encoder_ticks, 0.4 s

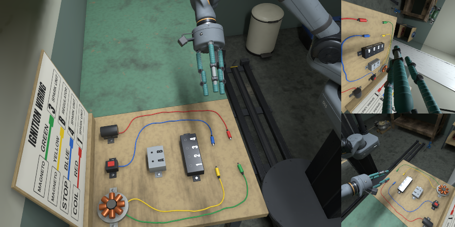R joints 61 -29 40 91 16 106 40, 503 -97 206, 5 85 -52, -83 32 45, 42. Torso joints 732. Base. Camera 693 508 870, -5 -63 -78, -99 14 -5
2737,1716,2505,3086,2226,3255,2502,42,732,0,0,2048

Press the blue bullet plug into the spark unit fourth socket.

2740,1715,2517,3088,2237,3258,2470,42,732,0,0,2048
